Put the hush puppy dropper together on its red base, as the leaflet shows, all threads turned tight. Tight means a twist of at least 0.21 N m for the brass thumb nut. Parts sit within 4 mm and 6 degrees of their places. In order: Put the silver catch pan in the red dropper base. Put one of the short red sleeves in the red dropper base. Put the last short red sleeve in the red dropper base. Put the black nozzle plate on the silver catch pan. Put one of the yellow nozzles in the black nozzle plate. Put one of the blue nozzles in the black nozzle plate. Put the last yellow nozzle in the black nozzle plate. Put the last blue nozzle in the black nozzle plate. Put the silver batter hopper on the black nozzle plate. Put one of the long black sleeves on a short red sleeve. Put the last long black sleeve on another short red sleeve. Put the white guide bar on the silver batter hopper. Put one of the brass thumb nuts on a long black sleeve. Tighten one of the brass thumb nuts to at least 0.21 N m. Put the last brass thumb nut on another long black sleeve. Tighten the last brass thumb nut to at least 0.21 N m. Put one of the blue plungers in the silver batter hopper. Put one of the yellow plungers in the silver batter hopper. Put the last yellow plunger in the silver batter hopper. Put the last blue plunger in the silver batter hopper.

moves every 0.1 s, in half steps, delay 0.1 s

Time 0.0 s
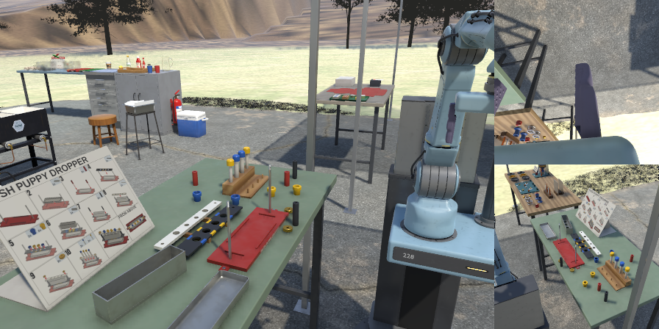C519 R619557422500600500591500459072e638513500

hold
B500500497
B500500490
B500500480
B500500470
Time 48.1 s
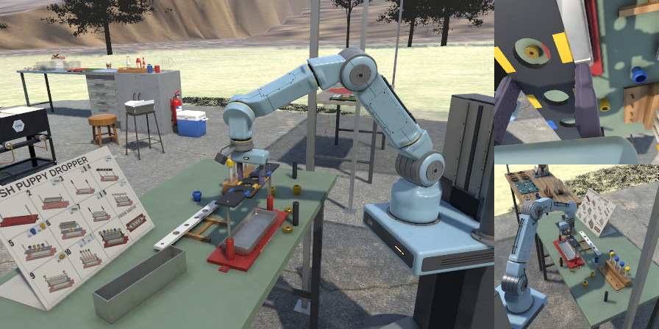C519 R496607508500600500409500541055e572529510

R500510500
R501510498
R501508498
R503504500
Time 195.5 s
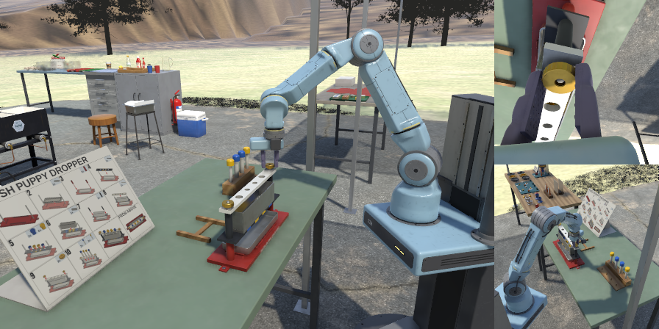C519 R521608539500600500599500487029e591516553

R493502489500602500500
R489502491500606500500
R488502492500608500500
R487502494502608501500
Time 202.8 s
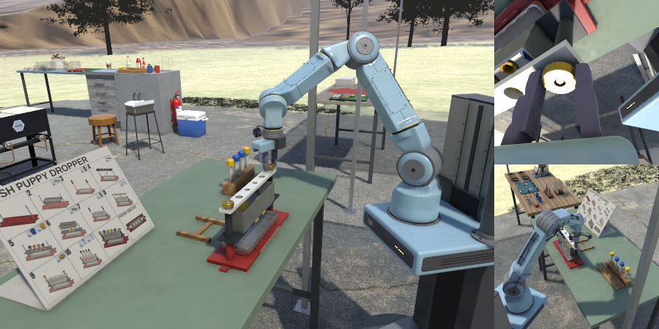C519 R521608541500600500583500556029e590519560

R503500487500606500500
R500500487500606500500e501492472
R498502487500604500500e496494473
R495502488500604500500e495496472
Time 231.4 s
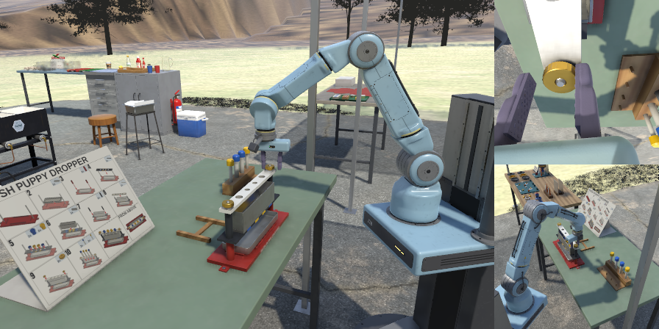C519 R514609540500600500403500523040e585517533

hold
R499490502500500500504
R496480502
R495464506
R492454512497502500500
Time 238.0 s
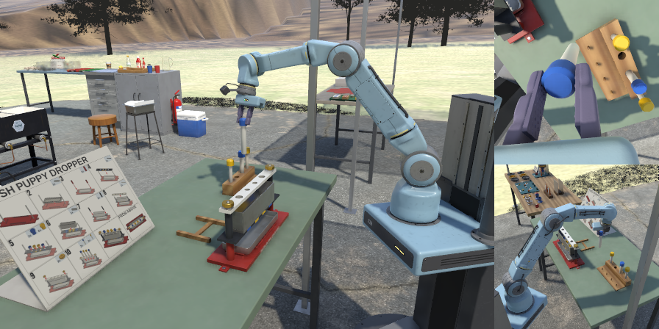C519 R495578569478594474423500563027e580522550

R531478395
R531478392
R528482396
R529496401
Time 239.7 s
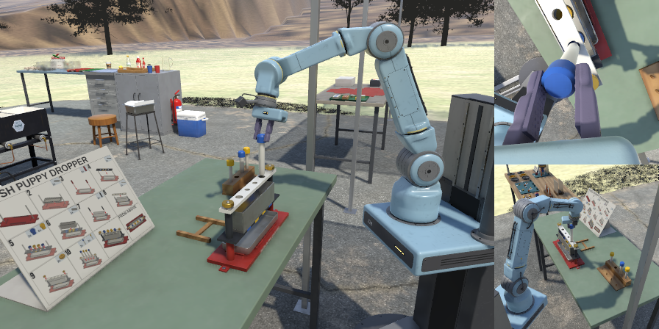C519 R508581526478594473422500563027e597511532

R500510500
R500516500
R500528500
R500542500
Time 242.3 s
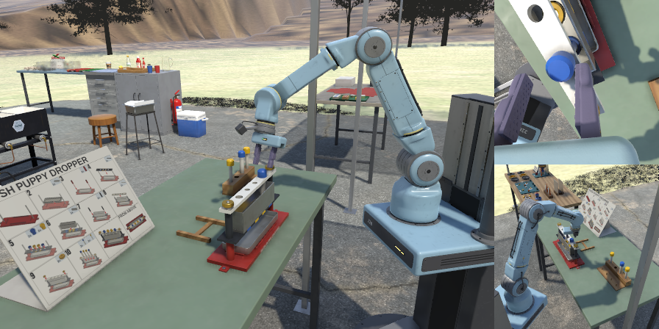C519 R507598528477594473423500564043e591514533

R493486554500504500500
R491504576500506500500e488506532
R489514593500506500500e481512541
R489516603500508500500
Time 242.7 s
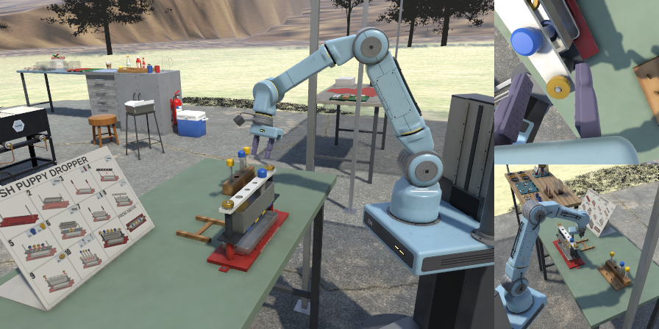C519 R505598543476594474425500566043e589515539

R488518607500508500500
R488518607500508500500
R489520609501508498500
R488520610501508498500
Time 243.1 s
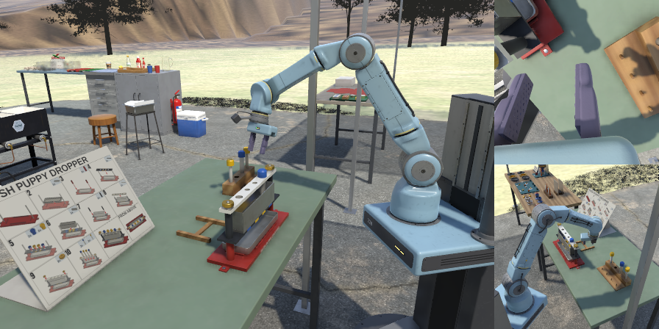C519 R502601567475594475429500571043e582520549

R488520610500508500500
R488520607500508500500
R488518607500508500500
R488518607500508500500
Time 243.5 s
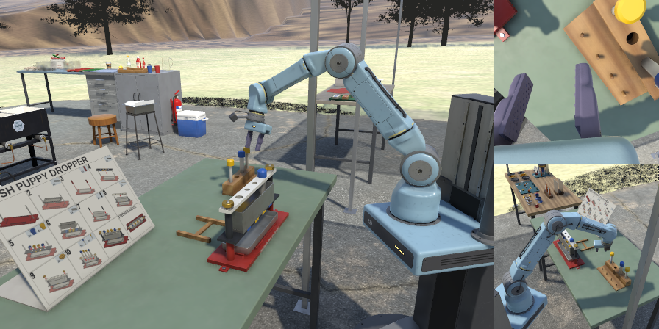C519 R499606591474594477434501575043e575528561

R488520610502508501500
R489520609502508501500
R487518605500508500500
R487518602500508500500
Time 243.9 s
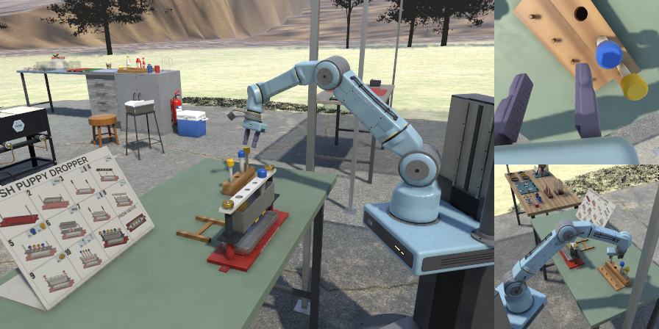C519 R497609615473594478438500579043e570540574

R490516589500506500500
R493512567500504500500
R495508546502504501500
R496506526
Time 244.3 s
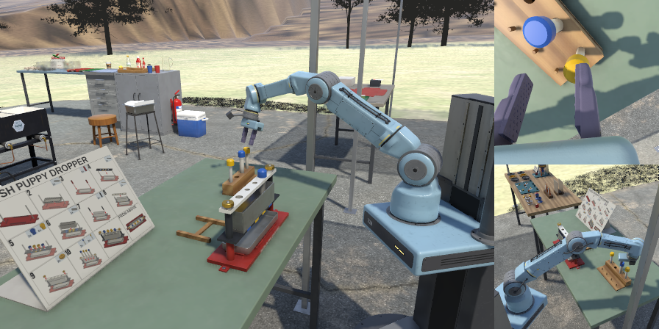C519 R495612630472594479441501581043e567552585

R498502512
hold
hold
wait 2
R501508498
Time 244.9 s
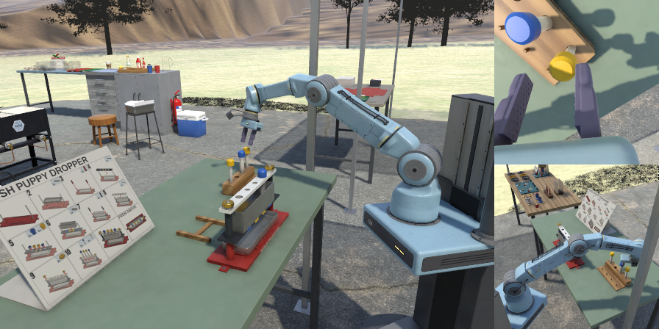C519 R495613632472594480442500581043e566554586

R503518500
R503520500
R502522501
R500524500
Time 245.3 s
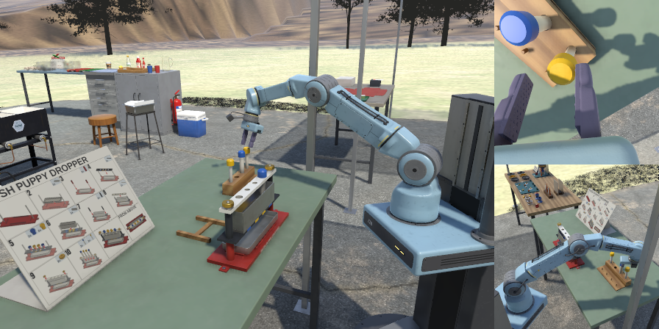C519 R495616632472594480442500581043e566554586

R500526500
R501522498
R503514497e505498504
R503506497
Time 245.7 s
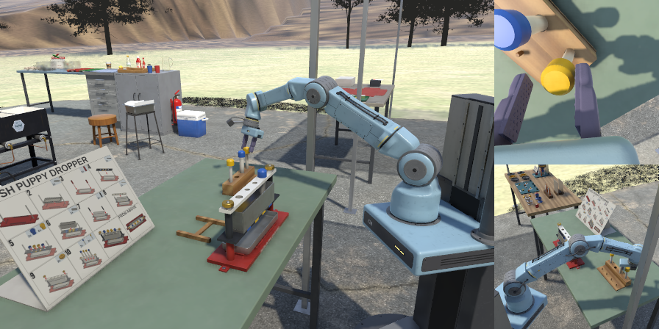C519 R495621632472594480442500581043e566555586

hold
hold
hold
R500500500500500500476
hold
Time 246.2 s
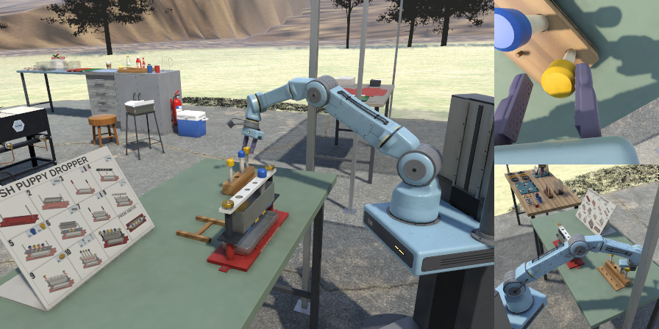C519 R495622631472594480442500581043e566554586

hold
hold
hold
hold
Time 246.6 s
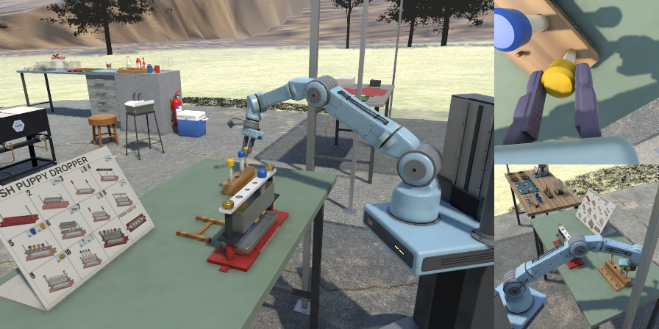C519 R495622631472594480442500581027e566554586

hold
hold
R499492502500500500490
R500480500
R500462500
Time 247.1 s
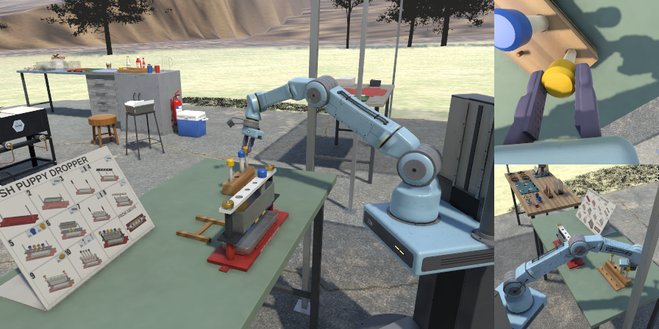C519 R495620631472594480442500581027e566555586

R498442499
R500420494
R501406490
R501402480
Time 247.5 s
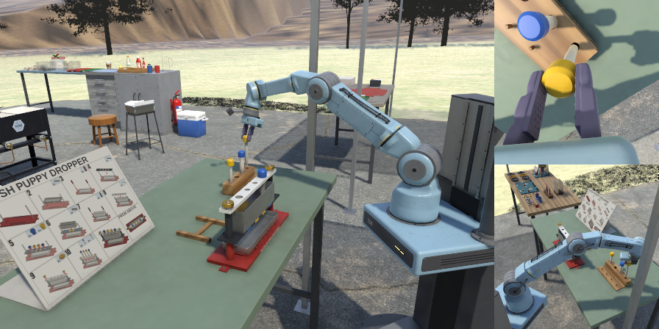C519 R495603630472594480442500581027e568550584

R501404472
R502416460
R503434453
R503458434
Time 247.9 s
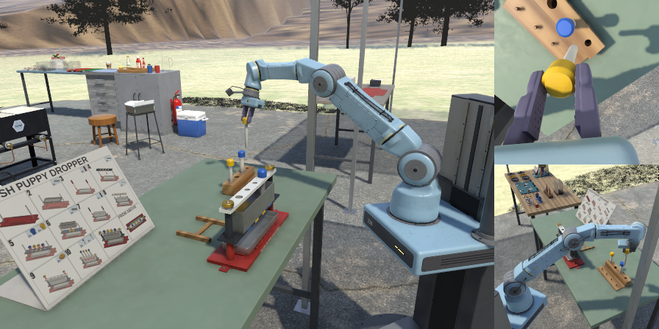C519 R496585622472594480442500581027e571542578

R503472416
R506480403
R506482397
R506484395
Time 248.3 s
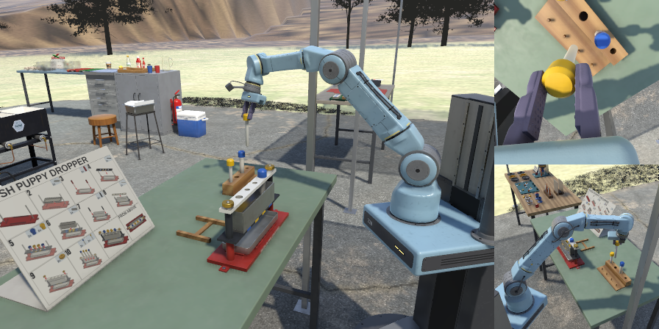C519 R497580602472594480442500581027e576529563

R507484393
R507484396
R506484395
R504484393
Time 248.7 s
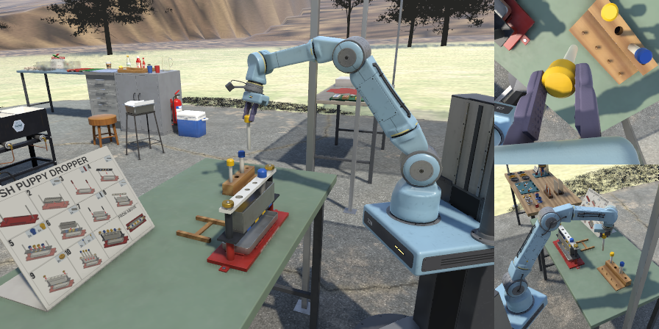C519 R499577579472594480442500581027e583520549

R506484395
R507484396e534476460
R506484395
R506484395
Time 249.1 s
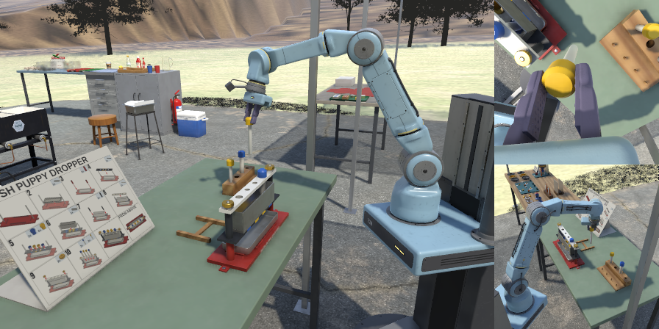C519 R500574555472594480442500581027e590514540

R505484392
R507486393
R506490395
R505504402
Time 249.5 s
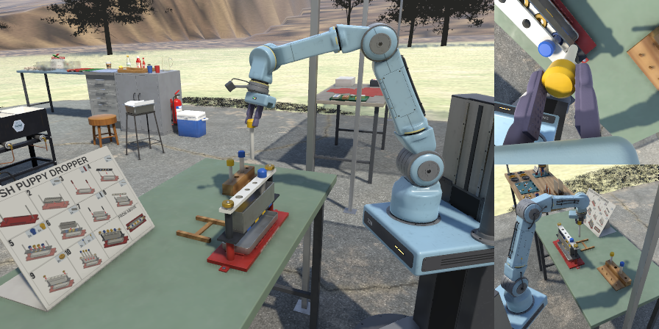C519 R502571532472594480442500581027e595512531

R505518410
R504530430
R503536450
R502528467
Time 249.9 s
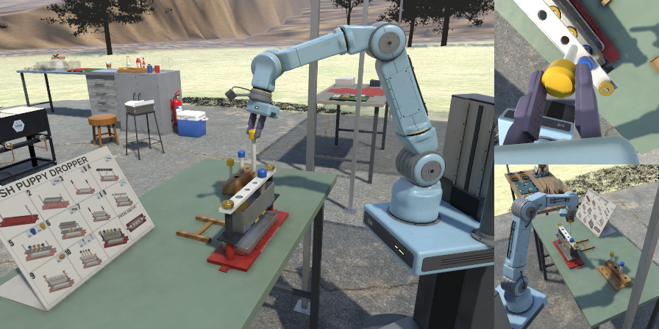C519 R502577516472594480442500581027e596512526

R502518479
R502508491
hold
hold
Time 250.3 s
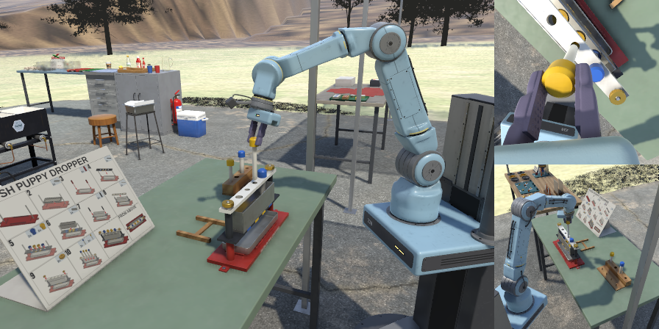C519 R503579513472594480442500581027e596512525

R499504502
R499510502
R499512502
R500510500
R500510500
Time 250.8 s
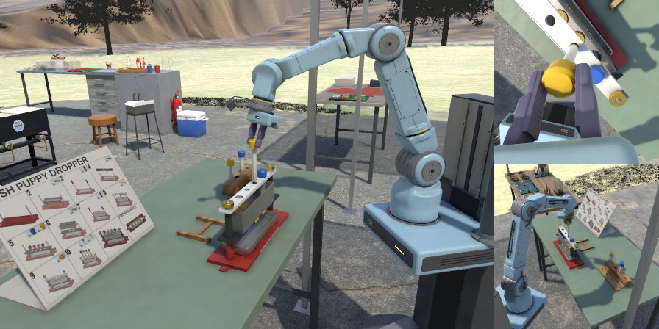C519 R503581514472594480441500581027e595512525

R500514500499500502500
R500528500
R502542501
R500558500
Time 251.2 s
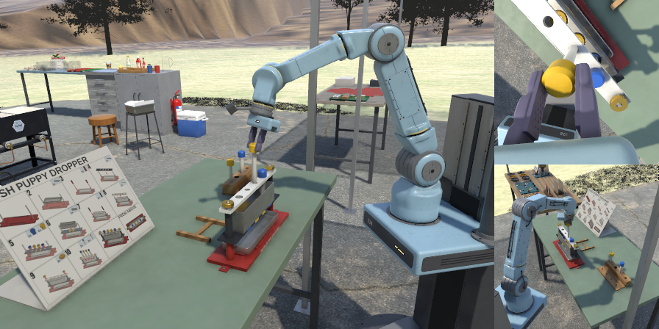C519 R503586514471594479441500581027e594513525

R500568500
R500572500
R500566500
R500552500
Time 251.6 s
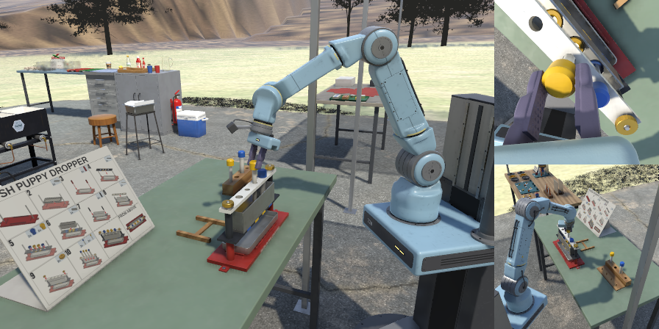C519 R503601514471594479442500581027e588515525

R502538501
R502522501
R501512498
hold
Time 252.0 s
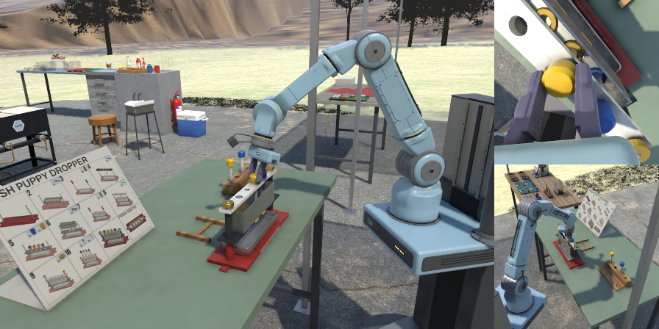C519 R503608514471593479442500581027e586517525

R500502500
hold
hold
R500502500501500498512
hold
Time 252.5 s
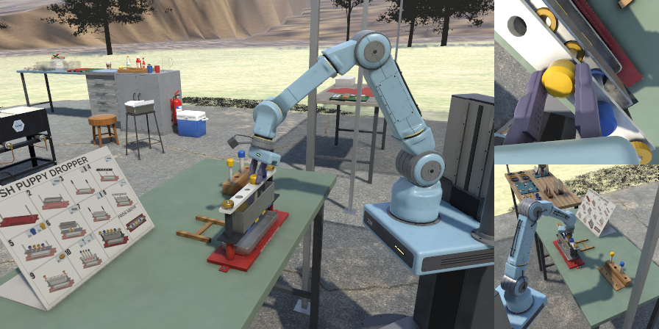C519 R503608514472594479441500581030e586517525

hold
hold
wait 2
R497490503500500500505
R496478505
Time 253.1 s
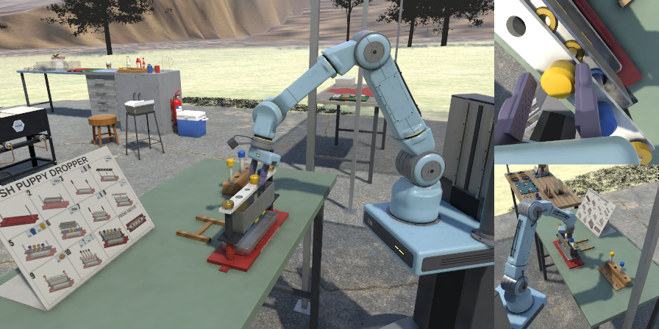C519 R503608514472594479441500581039e586517525

R498460506e516490509
R498448509
R496450520
R490464533
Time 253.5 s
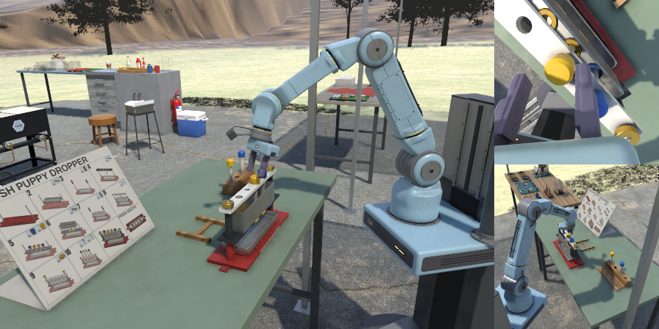C519 R502599516472594479441500581044e589515526

R482484555
R477498577
R474510593
R473514600
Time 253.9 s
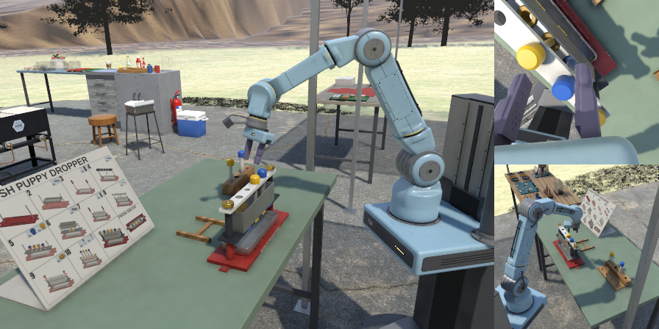C519 R498596529472594479441500581044e585517532

R470520606
R472524604
R472528604
R471528602
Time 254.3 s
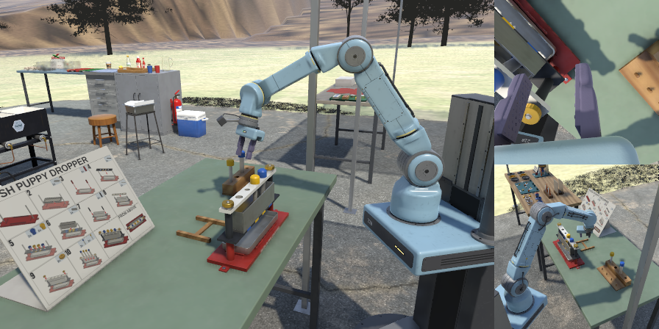C519 R491601552472594479441500581044e577523542

R470530603e461542559
R470530603e463546563
R473530600e464550558
R473528597e465552557
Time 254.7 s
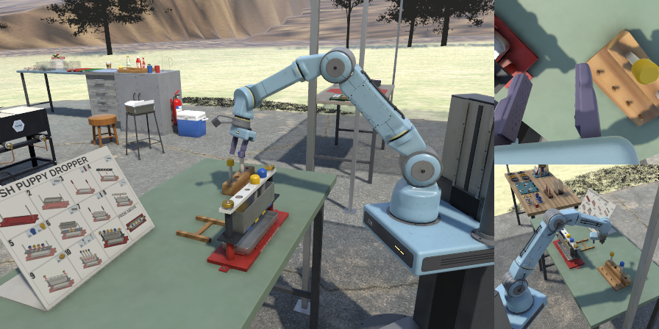C519 R485607575472594479441500581044e568533555

R476524584e470550551
R481518565e478542539
R488512542e486528525
R494508526e493516515
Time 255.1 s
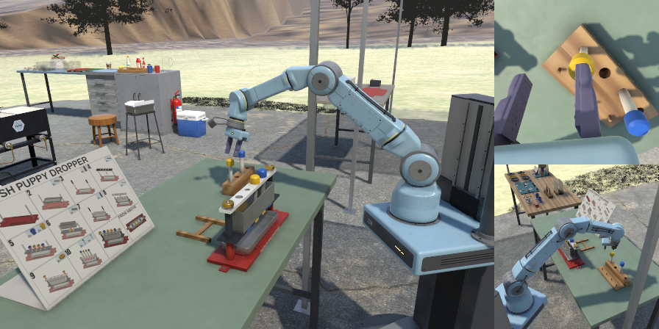C519 R480612591472594479441500581044e563542564

R498504512501502498500e496508507
hold
hold
hold
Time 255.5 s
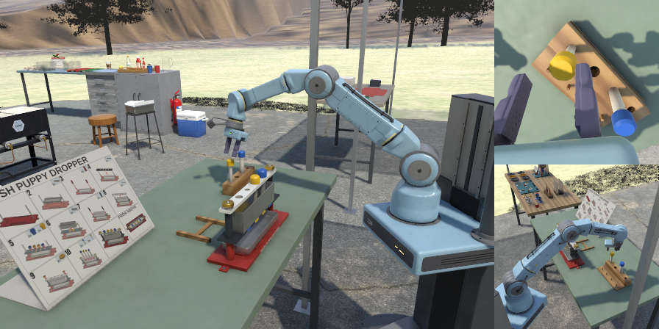C519 R479613594472594480442500582044e562543565

R500510500
R503520500
R503522500499498502500
R500520500
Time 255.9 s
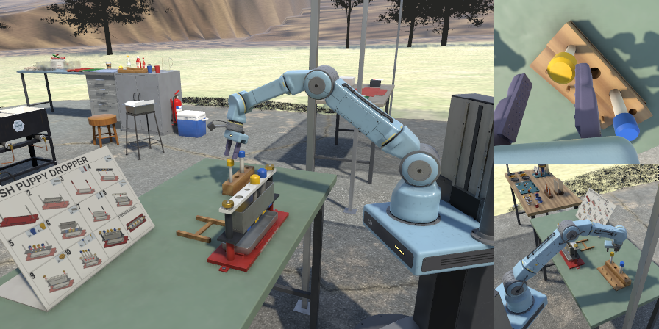C519 R480616594472594480442500581044e562544566

R500524500500500500500
R500528500
R501522498
R503512497
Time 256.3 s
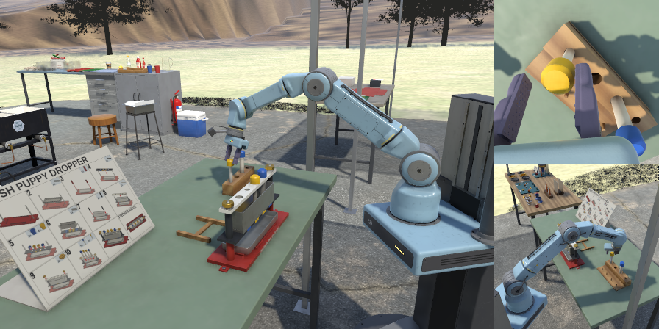C519 R480621594472594480442500581044e561546566

R501506496
hold
R500500500
hold
R500500500500500500475
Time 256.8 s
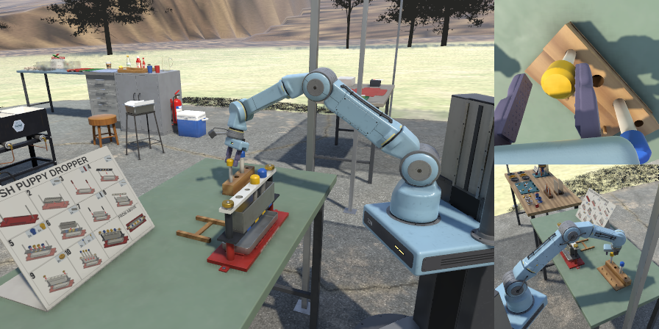C519 R480622593472594480442500581044e561545566

R500500500
hold
hold
hold
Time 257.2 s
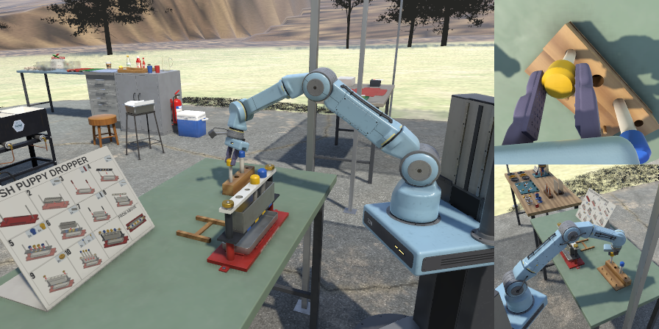C519 R480622593472594480442500581028e561545566

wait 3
R500490500
R500478500
R500458500
R498440499
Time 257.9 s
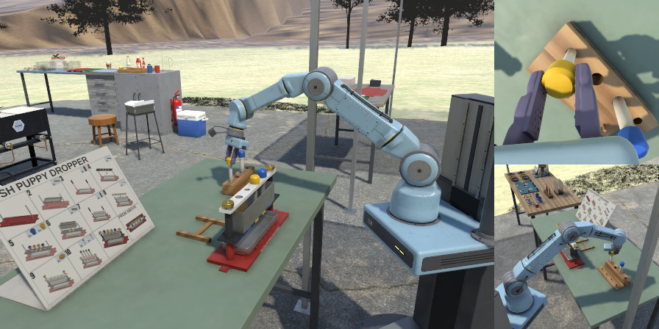C519 R480618593472594480442500581027e562544565

R502428491
R504428480
R508436457
R510448435
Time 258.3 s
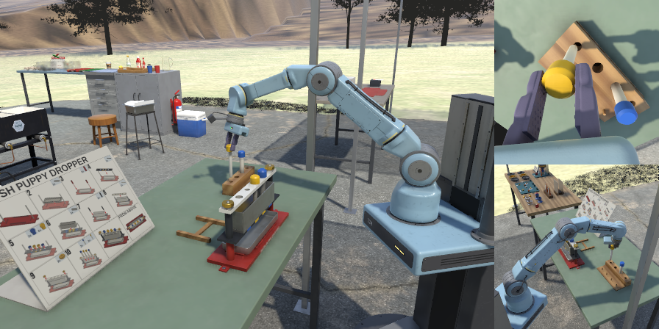C519 R481603590472594480442500581027e566537561

R516452414
R518456405
R517456399
R516458401
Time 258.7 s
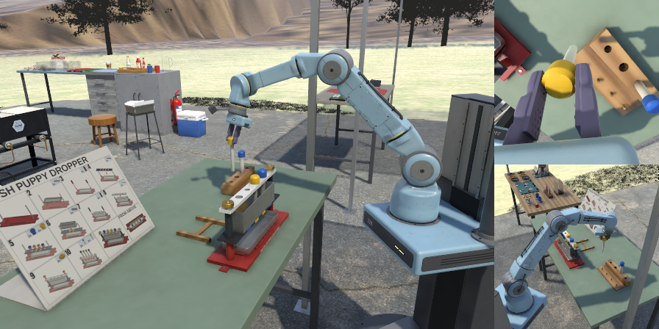C519 R484593571472594480442500581027e573527548

R517456399
R519456398
R517456399
R516456401
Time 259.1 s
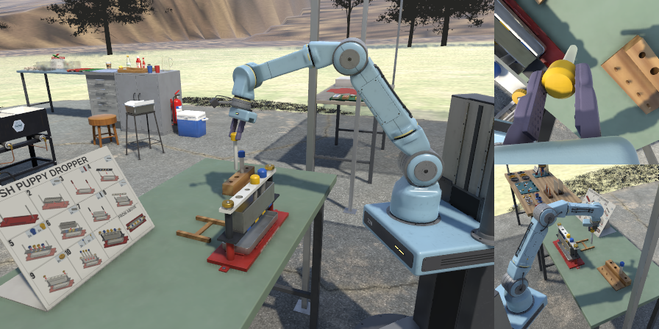C519 R488584549472594480442500581027e581520537

R517456399e535478464
R517456399
R518460405
R516468404
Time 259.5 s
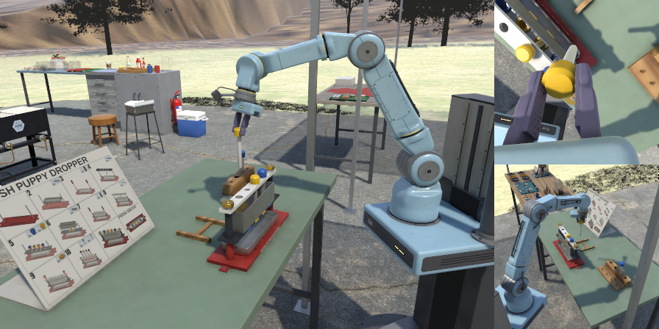C519 R492574527472594480442500581027e587516529

R515490411
R513514419
R512532434
R508536447
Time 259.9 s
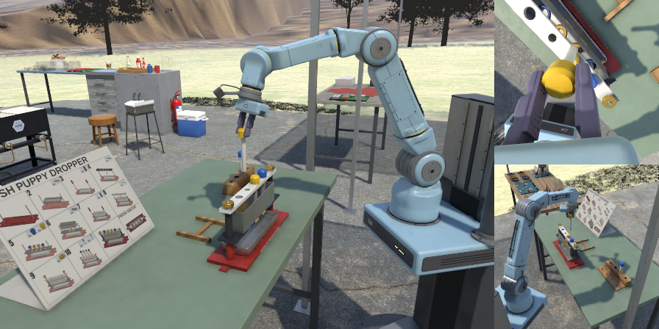C519 R495574508472594480442500581027e590515523

R507528464
R504518477
R502508491
hold
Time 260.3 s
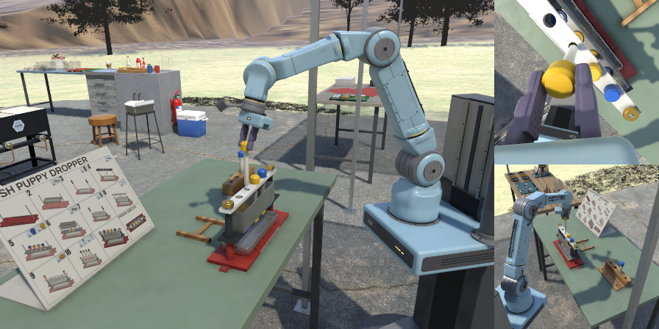C519 R497579501472594480442500581027e590515520

hold
hold
R500504500502500501500
R500508500
R500510500
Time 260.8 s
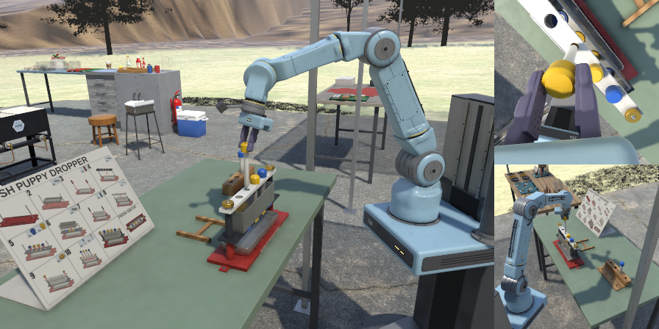C519 R497580501472594480442499581027e590515520

R502510501
R502510501
R500514500
R500528500
